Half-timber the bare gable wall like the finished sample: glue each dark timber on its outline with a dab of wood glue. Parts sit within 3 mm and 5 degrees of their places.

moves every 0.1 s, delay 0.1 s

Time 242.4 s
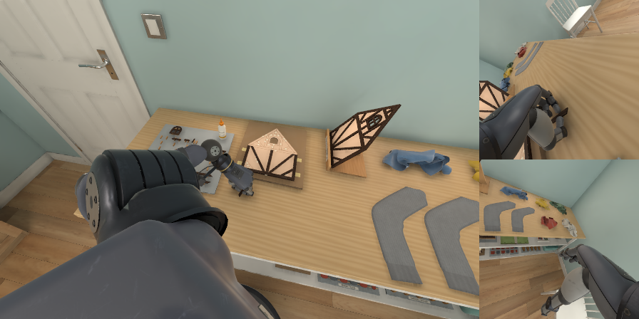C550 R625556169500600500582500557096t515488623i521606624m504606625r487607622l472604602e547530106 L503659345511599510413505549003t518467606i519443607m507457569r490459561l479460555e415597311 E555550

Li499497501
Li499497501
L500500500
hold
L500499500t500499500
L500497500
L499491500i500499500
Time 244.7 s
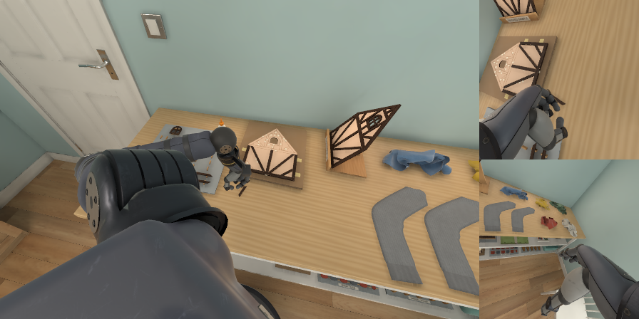C550 R625556169500600500582500557096t515488623i521606624m504606625r487607622l472604602e547530106 L494642337468589469432455442005t517468606i518439608m507457574r490460565l479461559e416593318 E555550

L503502502509465505500
L503503503510465503500
L504504503512465500500
L504505503513466498500
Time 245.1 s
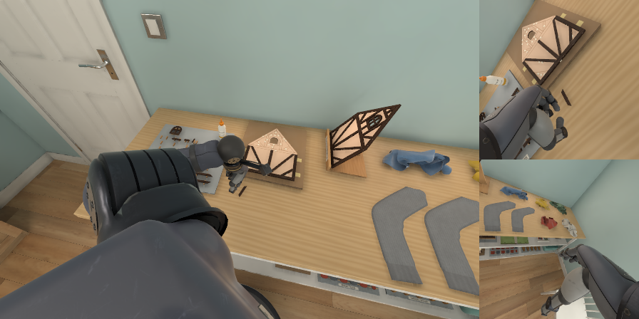C550 R625556169500600500582500557096t515488623i521606624m504606625r487607622l472604602e547530106 L496643339483593468480465408005t517468606i518439608m507457574r490460565l479461559e421602314 E555550

L504505504514467497500
L504506505514467496500
L504508504515467494500
L504509504516468493500
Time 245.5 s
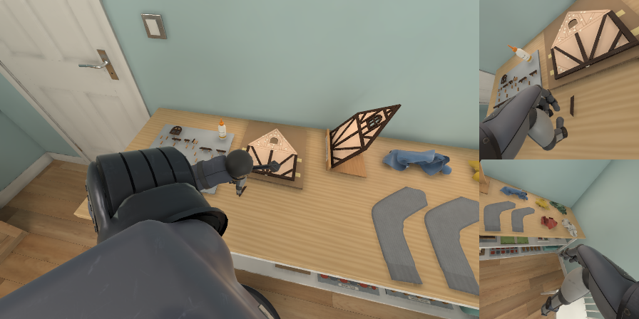C550 R625556169500600500582500557096t515488623i521606624m504606625r487607622l472604602e547530106 L499646341499598482521483404005t517468606i518439608m507457574r490460565l479461559e428612304 E555550

L503510504517469492500
L503511504518470491500e515517472
L504513504519471490500e516515472
L504514504520472489500e517513471
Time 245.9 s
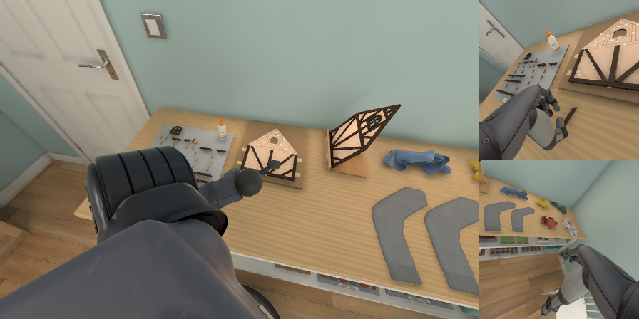C550 R625556169500600500582500557096t515488623i521606624m504606625r487607622l472604602e547530106 L501650344514598511561500421005t517468606i518439608m507457574r490460565l479461559e435620292 E555550

L503516503519473488500e517511471
L502513502515480491500
L501506500507491496500
hold
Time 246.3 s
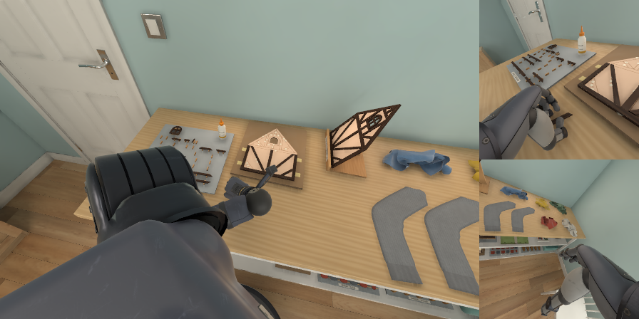C550 R625556169500600500582500557096t515488623i521606624m504606625r487607622l472604602e547530106 L502656346519590540584506446005t517468606i518439608m507457574r490460565l479461559e441623283 E555550

L499500501500500500500
hold
L499502501
L498505501500499500500
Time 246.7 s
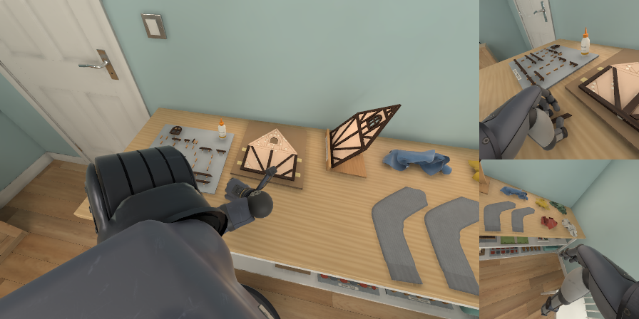C550 R625556169500600500582500557096t515488623i521606624m504606625r487607622l472604602e547530106 L502656346519590540585506447005t517468606i518439608m507457574r490460565l479461559e441623283 E555550

L498507501
L499507501
L500505500
hold
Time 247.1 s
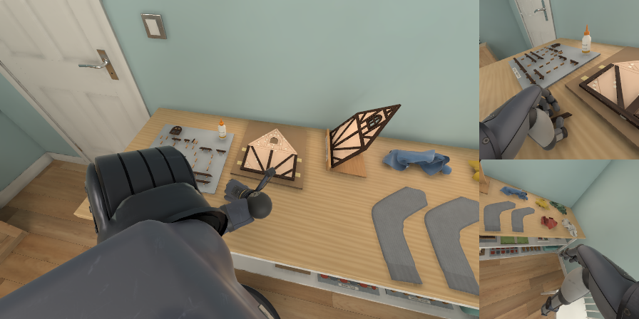C550 R625556169500600500582500557096t515488623i521606624m504606625r487607622l472604602e547530106 L502659346519590540585506448005t517468606i518439608m507457574r490460565l479461559e441623282 E555550

L500501500
Lt500500501
hold
Lt500496501i501505500
hold
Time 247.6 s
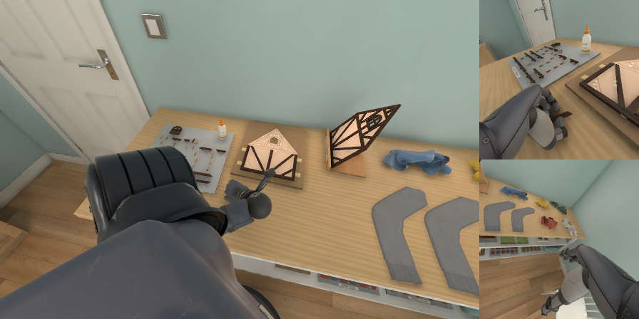C550 R625556169500600500582500557096t515488623i521606624m504606625r487607622l472604602e547530106 L502659346519590540585505448003t518467606i518440608m507457574r490460565l479461559e441623282 E555550

Lt500496500i501505500
Li500505500
Lt499500500i500503500
Lt500501499i500502498m500500499
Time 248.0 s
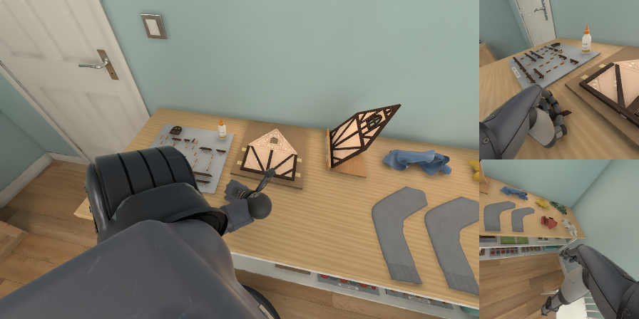C550 R625556169500600500582500557096t515488623i521606624m504606625r487607622l472604602e547530106 L502659346519590540585506448000t518464607i519444609m507457574r490460565l479461559e441623282 E555550

L500501500m500500497r500499498l500500498
Lt500498499i500503498r500500497
Lm500500497l501500497
Lm500500497r499500497
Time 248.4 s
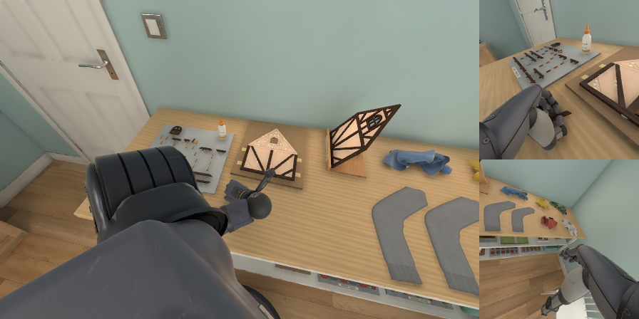C550 R625556169500600500582500557096t515488623i521606624m504606625r487607622l472604602e547530106 L502659346519590540585505448000t518465606i519445608m507457570r491460563l479461557e440623282 E555550

hold
L500497501
L501491502m500499499r500499499l500499499
L506484506497505501500
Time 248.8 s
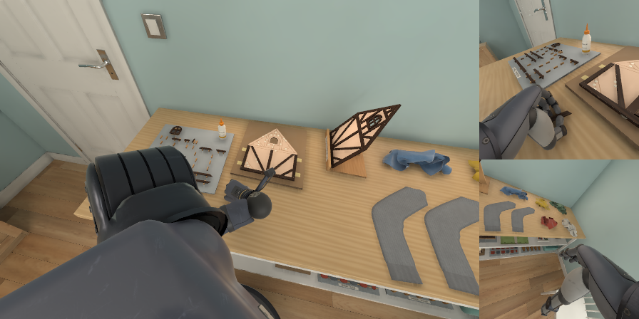C550 R625556169500600500582500557096t515488623i521606624m504606625r487607622l472604602e547530106 L502657346519590540585505448000t518465606i519445608m507457569r490459561l479460556e441623282 E555550

L514480511492516502500e498497525
L521480517488525503500e496494536
L525483522487529503500e499492542
L528487526487530503500e503490544
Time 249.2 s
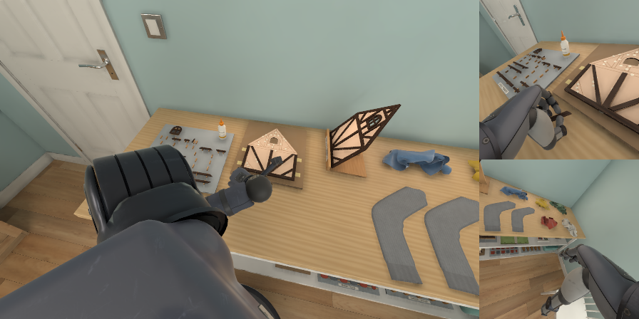C550 R625556169500600500582500557096t515488623i521606624m504606625r487607622l472604602e547530106 L510649352525595519564498423000t518465606i519445608m507456568r490459561l479460555e441621296 E555550

L530489530487531502500e507488546
L531490537488532501500e509485547
L532492544489532499500e513482547
L533494550491530497500e516481544
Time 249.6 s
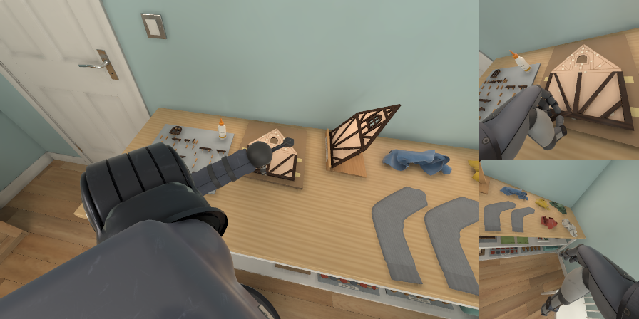C550 R625556169500600500582500557096t515488623i521606624m504606625r487607622l472604602e547530106 L526645369524596486517482403000t518465606i519445608m507456568r490459561l479460555e445615316 E555550

L531497554494526495500e519482539
L528500556498522492500
L525502557501518490500
L521504558505514489500
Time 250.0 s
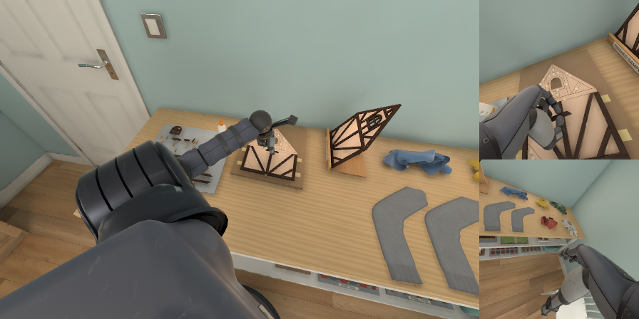C550 R625555169500600500582500557096t515488623i521606624m504606625r487607622l472604602e547530106 L538644393529593475483479404000t518465606i519445608m507456568r490459561l479460555e455608331 E555550

L518508558508510488500
L513512554510506488500
L507515546512502489500
L503516535511500491500
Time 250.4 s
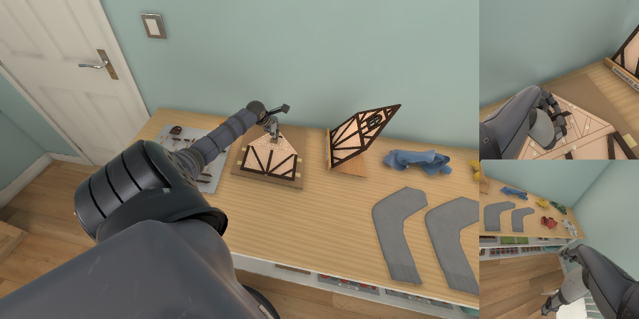C550 R625555169500600500582500557096t515488623i521606624m504606625r487607622l472604602e547530106 L543648413541590484473495404000t518465606i519445608m507456568r490459561l479460555e464604336 E555550

L500516524509499493500
L499513514506498496500
hold
L500503500
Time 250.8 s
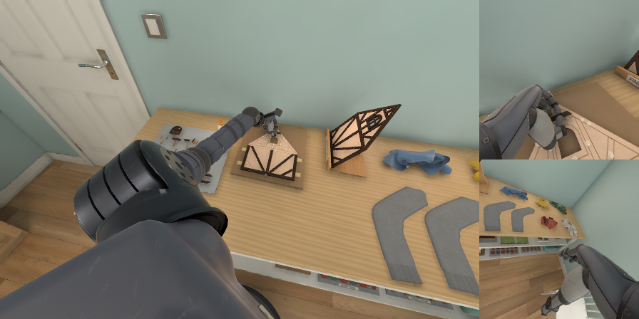C550 R625555169500600500582500557096t515488623i521606624m504606625r487607622l472604602e547530106 L543652421547588492474505403000t518465606i519445608m507456568r490459561l479460555e467605336 E555550

hold
hold
L501503499500501501500
L502505498500502501500
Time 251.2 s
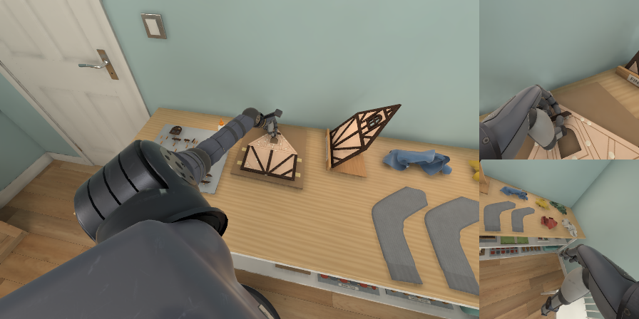C550 R625555169500600500582500557096t515488623i521606624m504606625r487607622l472604602e547530106 L543653420546588492473505404000t518465606i519445608m507456568r490459561l479460555e468605336 E555550

L502505498
L501505499
L500504500
L500503500
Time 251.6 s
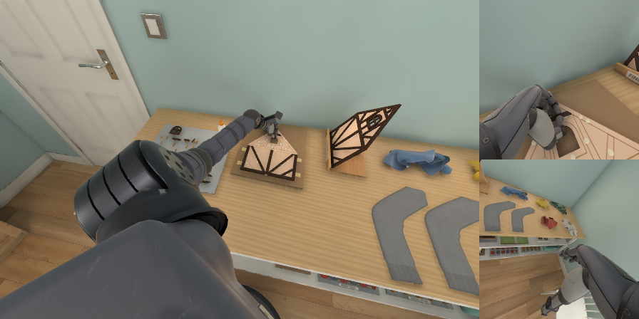C550 R625556169500600500582500557096t515488623i521606624m504606625r487607622l472604602e547530106 L544655420546588492473505404000t518465606i519445608m507456568r490459561l479460555e468605336 E555550

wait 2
Lt500498499i500502499
Lt500499500i500501500
Lt500501500i500499500
Lt500502500i500498500
Lt500504501i500496500
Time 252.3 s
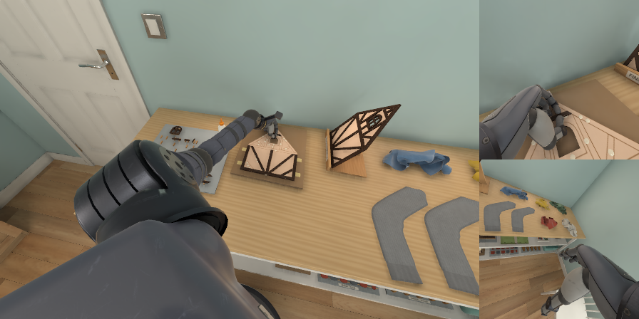C550 R625556169500600500582500557096t515488623i521606624m504606625r487607622l472604602e547530106 L544655420546588492473505404001t518465605i519444608m507456568r490459561l479460555e468605336 E555550

Lt499506501i499495500
Lt499507502i499494500m500500503r500500502l500500502
Lt499506502m500501504r500501503l500501503
L499501499t499505502m500500502
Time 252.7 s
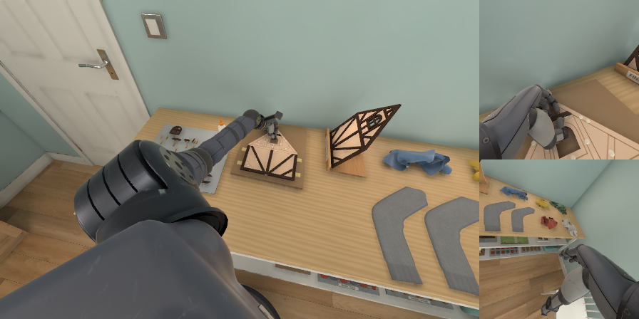C550 R625556169500600500582500557096t515488623i521606624m504606625r487607622l472604602e547530106 L544655420546588492473505404008t518470606i518438608m507456570r490459562l478460557e469605336 E555550

L499498498m499500502r500501503l501501503
L499495497499501501500t499504501m499500502r500500502l500500502
L498495493496502502500t499501500r500500502l500500501
L496497489494504502500t500496500m500500502
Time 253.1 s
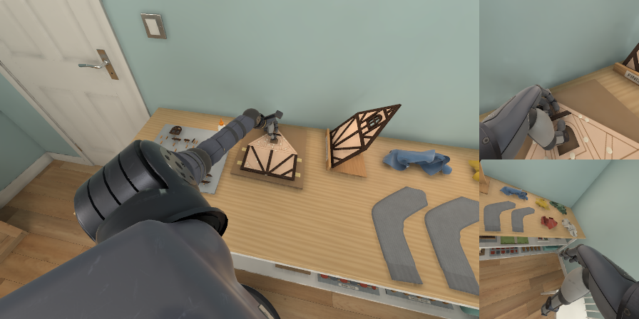C550 R625555169500600500582500557096t515488623i521606624m504606625r487607622l472604602e547530106 L543653418544589489471502404012t517474607i518437608m506457573r490460565l478461559e467605336 E555550

L497500491495503501500t500495499
L499502497
L500504500
L500504500
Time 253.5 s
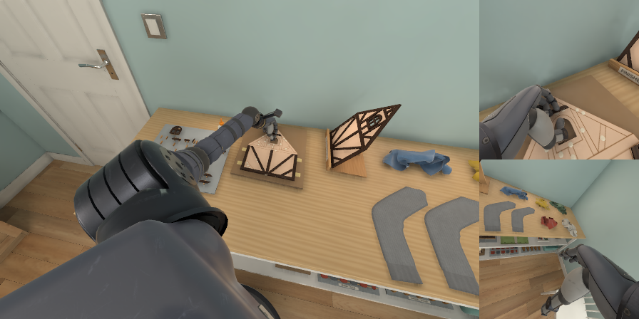C550 R625555169500600500582500557096t515488623i521606624m504606625r487607622l472604602e547530106 L542654416543589484469498405007t517469606i518437608m506457574r490460566l478461559e466604337 E555550

L500504499
hold
hold
L497494499
L492484497
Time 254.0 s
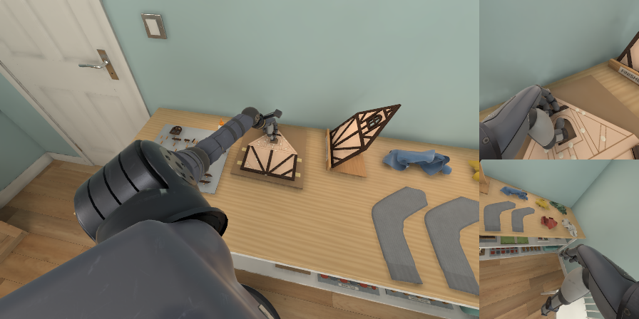C550 R625556169500600500582500557096t515488623i521606624m504606625r487607622l472604602e547530106 L542653416543589484469498405007t517469606i518437608m506457574r490460566l478461559e465604337 E555550

L482473495501501500500
L470468490503502499500
L457468485504503499500
L449471480504504499500
